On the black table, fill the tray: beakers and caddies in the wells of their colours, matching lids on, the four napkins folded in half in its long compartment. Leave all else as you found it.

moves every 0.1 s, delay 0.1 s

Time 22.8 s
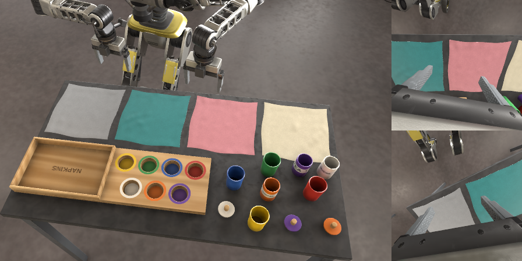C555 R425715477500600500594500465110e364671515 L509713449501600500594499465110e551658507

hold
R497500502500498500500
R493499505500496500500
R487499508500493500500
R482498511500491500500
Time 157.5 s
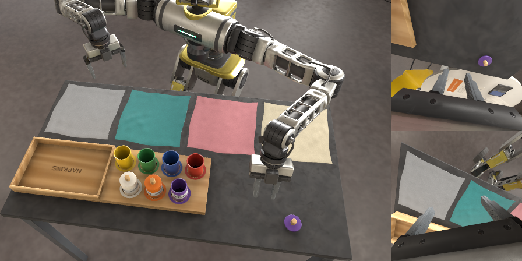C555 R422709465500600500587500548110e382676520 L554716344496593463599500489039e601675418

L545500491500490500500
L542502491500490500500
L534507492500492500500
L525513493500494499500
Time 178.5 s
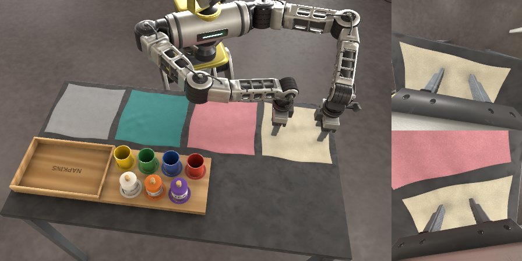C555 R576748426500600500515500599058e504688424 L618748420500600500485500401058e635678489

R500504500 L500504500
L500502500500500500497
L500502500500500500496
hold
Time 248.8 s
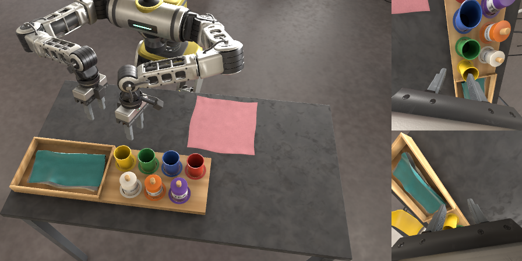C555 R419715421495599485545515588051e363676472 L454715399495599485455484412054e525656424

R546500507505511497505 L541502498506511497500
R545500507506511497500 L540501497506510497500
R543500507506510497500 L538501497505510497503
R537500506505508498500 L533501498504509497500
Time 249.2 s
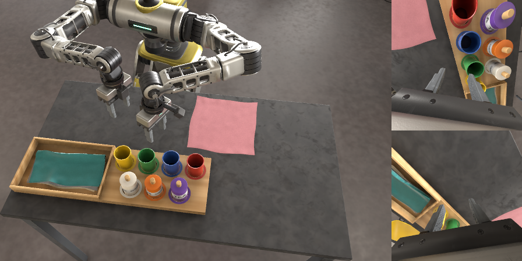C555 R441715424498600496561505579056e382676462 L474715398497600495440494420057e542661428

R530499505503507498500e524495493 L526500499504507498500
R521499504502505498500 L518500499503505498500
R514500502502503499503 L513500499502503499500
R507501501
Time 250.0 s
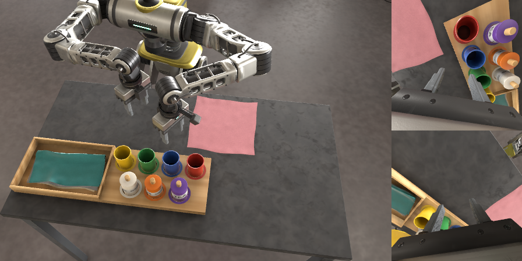C555 R452715425500600500567500574059e390674460 L483715397499600500433500426057e547663430

hold
B499500503
B499500512
B500500526
R501500500 L501500500 B500500539
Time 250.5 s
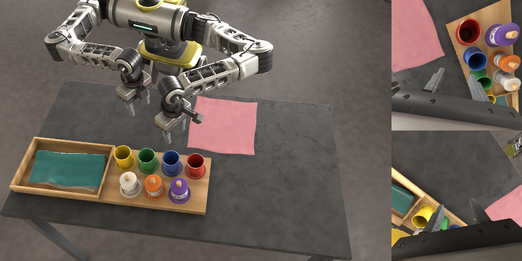C555 R455715425500600500564500577059e392675457 L488715398500600500436500423057e551663434

B500500551
L501500501 B500500561
R501500500 B500500568
L501500500 B500500572
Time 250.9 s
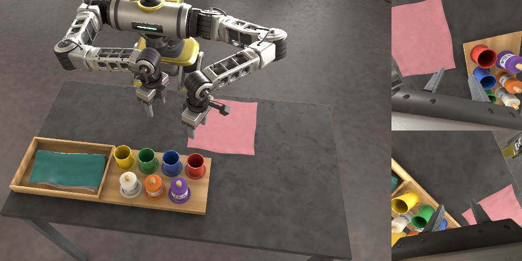C555 R473715425500600500550500587059e405675446 L510715404499600500450500413057e565663450

B500500574
B500500574
B500500571
B500500565
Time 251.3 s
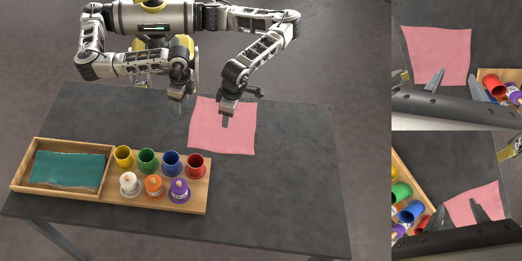C555 R492715429500600500532500595059e419674437 L532715416499600500468499405057e576663469

B500500557
B500500547
L499500500 B500500534
B500500521
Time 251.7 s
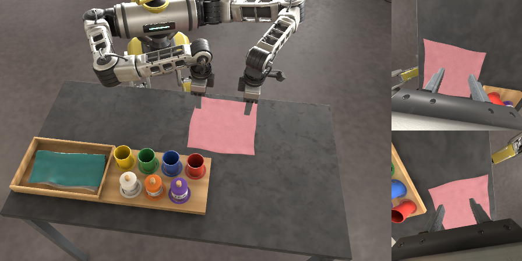C555 R507715435500600500516500599059e435674431 L549715428499600500484499401057e584663489

R499500499 L499500499
L499500499
L499500499
hold
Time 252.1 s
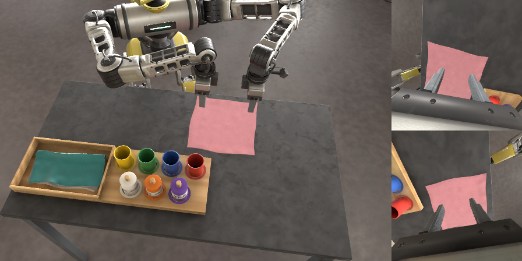C555 R509715436500600500514500599059e438674430 L550715430500600500486500401057e585663494

hold
R500506500 L500506500
R500514500 L500514500
R499521500 L500521499
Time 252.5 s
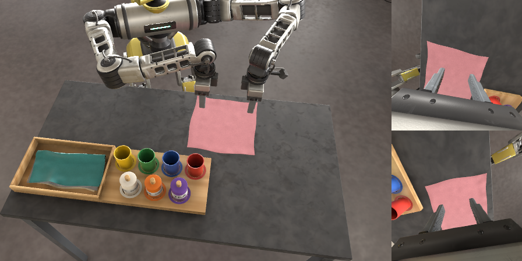C555 R509718436500600500514500599059e438676430 L550718430500600500486500401057e585664493

R499526499 L500526500
R499529499 L499529500
R500530500 L499530499500501500500
R500530500 L500529499e500508496
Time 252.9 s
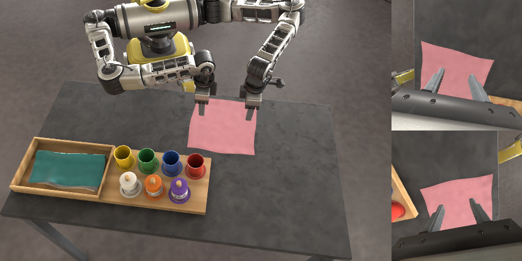C555 R508730436500600500514500599059e437683429 L550730430500600500486500401057e586669492

R499530500500501500500 L500529499e500507496
R499528500 L499528500e500508496
R499526500 L499526500
R499521499 L500520500
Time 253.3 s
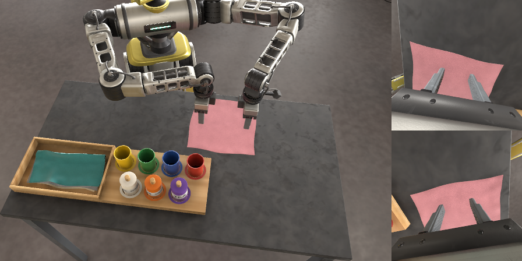C555 R508742436500600500515500599059e436689428 L550742429500600500485500401057e586672490

R500515500 L500515499
R500510500 L500511500
R500508500 L500508500
R500507500 L500506500
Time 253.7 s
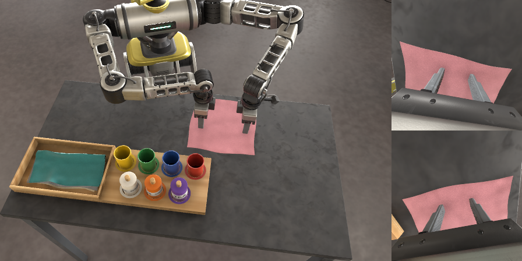C555 R508747436500600500515500599059e436692429 L550747429500600500485500401057e586674489

R500506500 L500506500
L500504500
R500501500500500500497
hold
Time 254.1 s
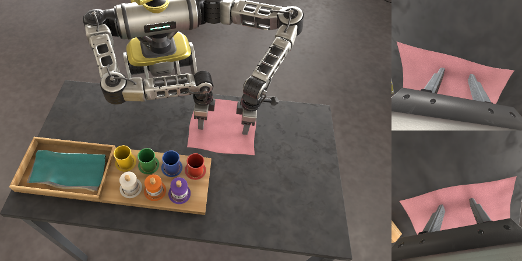C555 R508749436500600500515500599059e436693429 L550748429500600500485500401057e586675489

hold
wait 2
R500501499500500500494 L500502500500500500494
hold
hold
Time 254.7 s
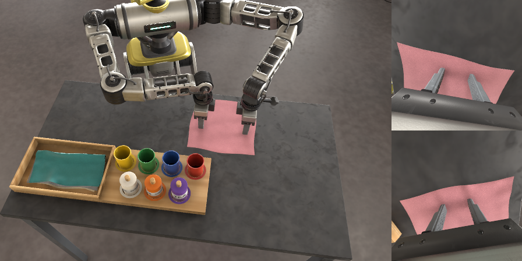C555 R508749436500600500515500599051e436693429 L550748429500600500485500401052e586675489

hold
R500501500500500500494 L500502500500500500493
hold
hold
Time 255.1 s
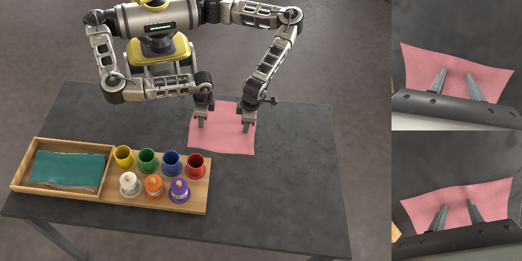C555 R508749436500600500515500599045e436693429 L550748429500600500485500401045e586675489

hold
R500501500500500500493 L500502500500500500493
hold
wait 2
R500501499500500500493 L500502500500500501493
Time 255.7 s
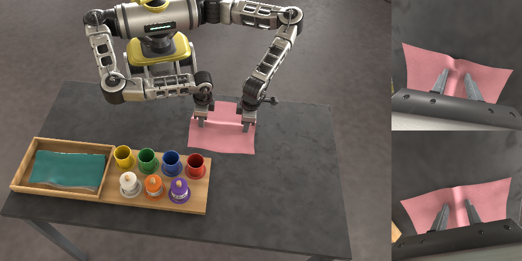C555 R508749436500600500515500599038e436693429 L550748429500600500485500401038e586675489

hold
hold
hold
R500501500500500500494 L500502500500500500493
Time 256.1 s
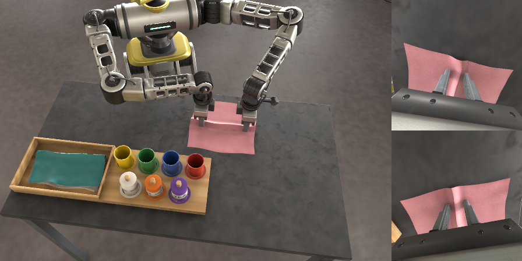C555 R508749436500600500515500599031e436693429 L550748429500600500485500401032e586675489

hold
hold
hold
R500501500500500501493 L500502499500500500493
hold
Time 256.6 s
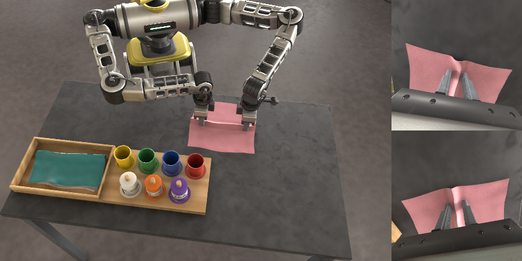C555 R508749436500600500515500599019e436693429 L550748429500600500485500401019e586675489

hold
hold
R500501499500500500493 L500502500500500500494
hold
hold
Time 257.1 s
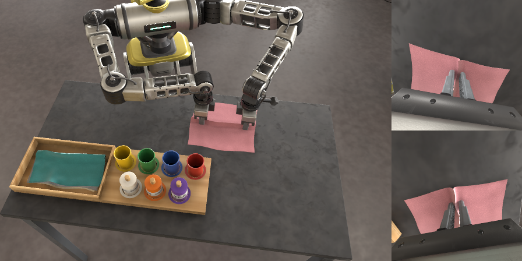C555 R508749436500600500515500599012e436693429 L550748429500600500485500401013e586675489

hold
R500501499500500500496 L500502500500500500495
hold
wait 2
R500501500499500500495 L500502500500500501495
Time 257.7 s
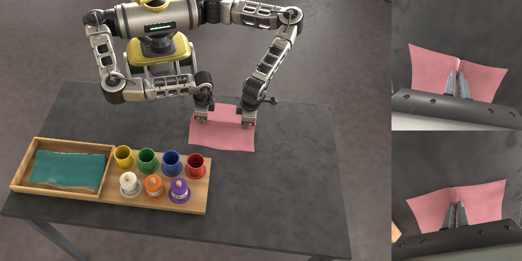C555 R508749436500600500515500599006e436693429 L550748429500600500485500401006e586675489

hold
R500501500500500500500
hold
hold
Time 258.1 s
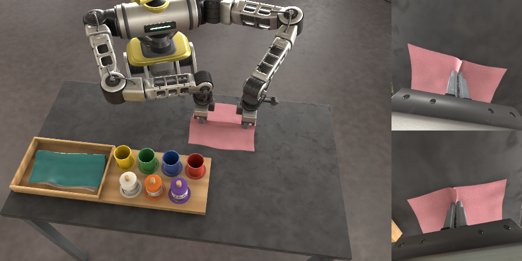C555 R508749435500600500515500599002e436693429 L550748429500600499485499401002e586675489

hold
R501495500 L501496501
R501488500 L501489501
R500481501e501487499 L500481500
R499477501e501486499 L499477500
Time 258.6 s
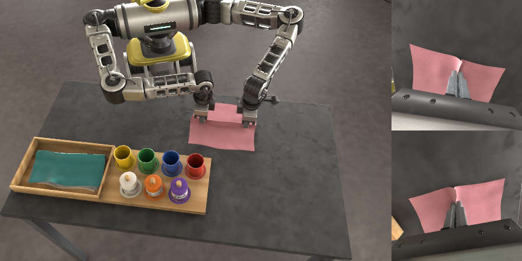C555 R508746435500600500515500599002e436692429 L550746429499600500485500401002e586674490

R500475500e499485499 L500474500
R500475500 L500474500e499488503
R500474500 L500474500e499487503
R500474500 L500474500e498488501
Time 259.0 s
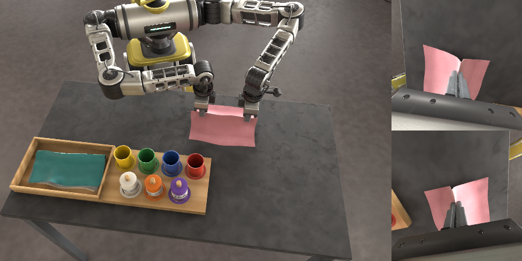C555 R508736436500600500515500599002e436685428 L550736429499600500486499401002e586670491

R500475500 L500475500
R500474500 L500475500
R500474500 L500475500
R500475500 L500474500
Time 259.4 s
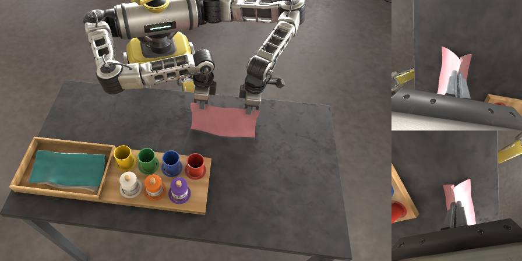C555 R508725436500600500515500599002e437679429 L550725429499600500485499401002e585666492

R497476500 L497475499
R493477499e493484500 L492477499
R484481495499497500500e484480498 L484481501499497499500
R476487493497493500500e475486495 L478486503498493499500
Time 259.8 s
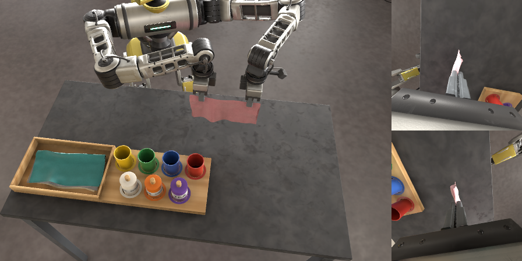C555 R507714435500600500515500599002e436673429 L548714429499600500485499401002e584662492

R470493491497492500500e470495493 L472492503497492500500
R468497491497492500500e468499493 L468496503496492500500
R467499491497492500500 L467499503496492500500
R467500491497491500500 L467499503497492500500e489489490
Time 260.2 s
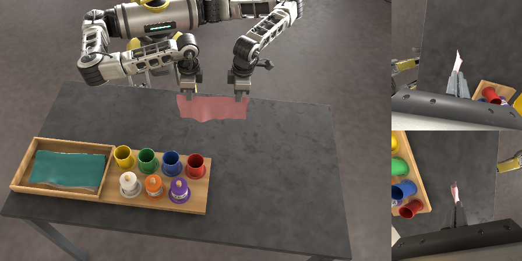C555 R493710432501600495502505600002e420670426 L535710431501600494498494400002e580658488

R467500490497491500500 L466500503497491500500e487488489
R467500490496492500500e465495501 L466500503497491500500e485488487
R468499491496492500500e464489504 L466500503497492500500
R468499491497492501500e465495504 L466499503497492500500
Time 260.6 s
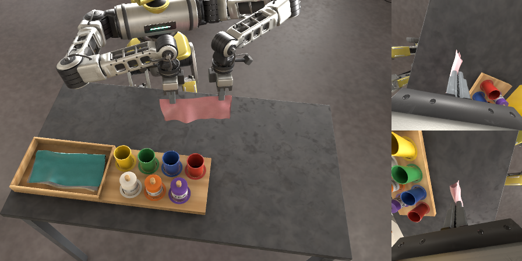C555 R478710428503599489490511599002e405668427 L521709432502599490511490401002e574652483

R469499491497492501500e467502504 L467499503497492500500
R471500492497493500500e469504505 L468500503497493501500
R475500493497494500500e473503506 L473501503497494501500
R480499494498495500500e477501506 L478500502497495500500
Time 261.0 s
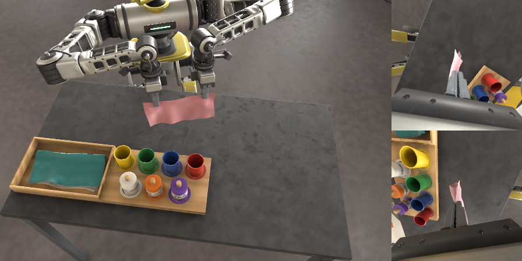C555 R465710424504599485479515596002e391669429 L507709434504599485522485404002e566648477

R486499496499496500500e485503504 L484500501498496500500
R490499497499497500500e490502503 L489500501499497500500
L495500500
R499500500
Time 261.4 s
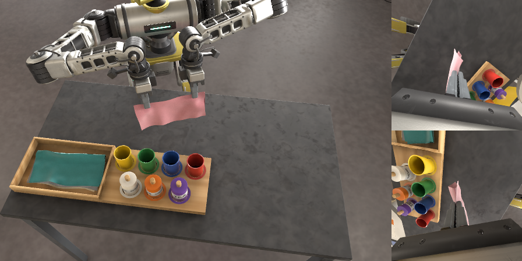C555 R460709423505599484473517595002e387670430 L501709434505598483527482405002e562646475

hold
hold
hold
hold
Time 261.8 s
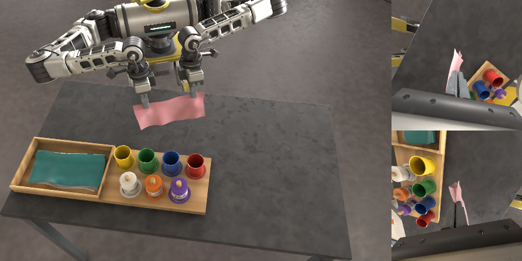C555 R460709423505598483473517595002e386670430 L500709434505598483527482405002e562646475

hold
hold
L500500499
hold
hold
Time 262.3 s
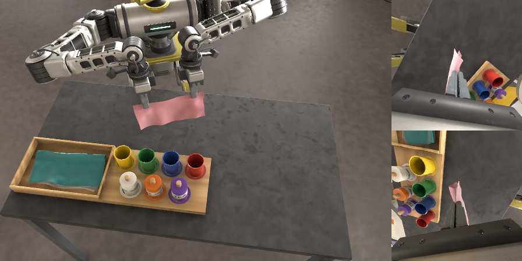C555 R460709423505598483473517595002e386670430 L500709434505598483527483405002e562646475

hold
hold
B500500497
B500500488
B500500474
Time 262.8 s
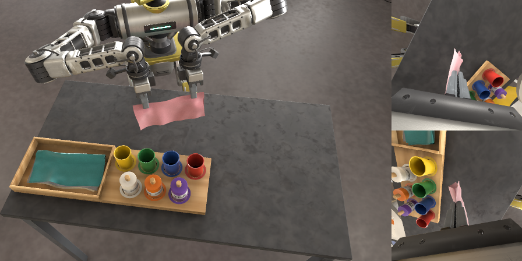C555 R459709423505599483474517595002e386670431 L500709434505598483526483405002e561646475

R499500500 B500500461
R498500500 B500500450
B500500440
L499500500 B500500433
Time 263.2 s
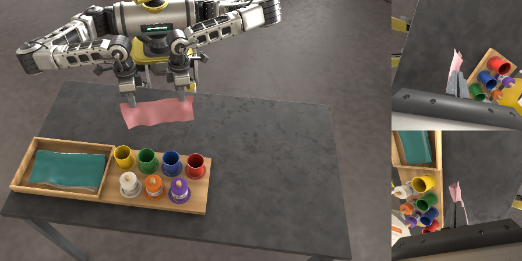C555 R443709425502598483488517598002e372670444 L486709429502598483512483402002e553646460

B500500428
B500500425
B500500425
B500500428
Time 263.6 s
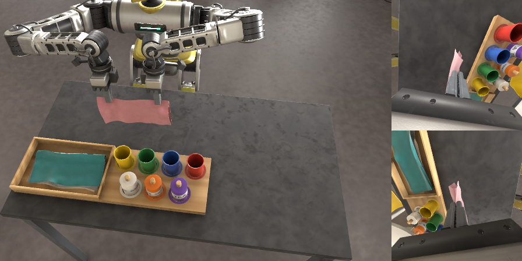C555 R425709430499598483508517598002e360670460 L467709427499598483492483402002e541646446

B500500433
R500500500 B500500440
B500500450
B500500461
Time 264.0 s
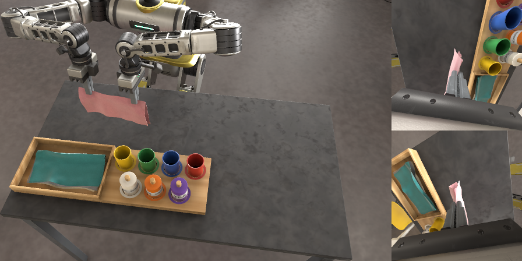C555 R407709440496598483526517595002e350670483 L448709428495598483474483405002e523646432

B500500474
R501500499 L501500500 B500500487
hold
L501500499
